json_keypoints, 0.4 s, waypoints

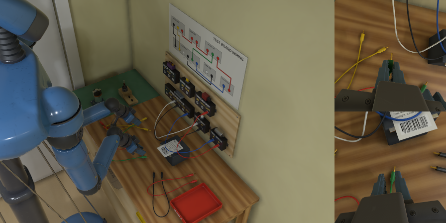R 473 42 60, 57 -6 -82, -11 -99 0, 22. L 530 180 125, 58 0 -82, 1 -100 0, 10. Base. Camera -58 -1029 1437, 40 62 -68, 84 -54 0
{"right": {"points": [404.7, 49.8, 158.5, 475.7, 63.5, 60.4, 471.1, 21.2, 60.4]}, "left": {"points": [461.1, 180.5, 223.2, 530.4, 165.2, 125.3, 530.3, 195.7, 125.1]}, "base": [0.0, 0.0, 0.000]}

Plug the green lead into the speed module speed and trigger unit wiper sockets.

{"right": {"points": [430.2, 61.9, 149.4, 486.4, 59.1, 41.4, 468.2, 20.8, 41.2]}, "left": {"points": [460.9, 180.3, 223.2, 530.2, 170.3, 125.2, 530.1, 190.3, 125.1]}, "base": [0.0, -0.2, 0.000]}
